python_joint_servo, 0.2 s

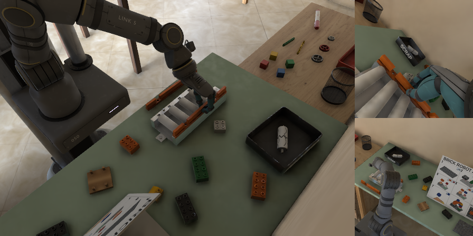R joints 7 21 54 111 -67 44 85, 452 247 57, 3 -3 -100, 100 3 3, 1, tips 13 33 104, 18 47 105, 5 47 105. Torso joints 424. Base. Camera 757 -143 658, -44 41 -80, 73 68 -5
arm.servo_j([0.127, 0.364, 0.934, 1.946, -1.178, 0.771, 1.476])
arm.gripper.move(0.001)
arm.move_thumb(0.013, 0.033, 0.104)
arm.move_index(0.018, 0.047, 0.105)
arm.move_middle(0.005, 0.047, 0.105)
torso.move(0.424)
base.move(0.000, 0.000, 0.000)

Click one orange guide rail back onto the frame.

arm.servo_j([0.104, 0.391, 0.910, 1.957, -1.220, 0.763, 1.516])
arm.gripper.move(0.000)
arm.move_thumb(0.018, 0.069, 0.082)
arm.move_index(0.016, 0.024, 0.092)
arm.move_middle(0.004, 0.034, 0.097)
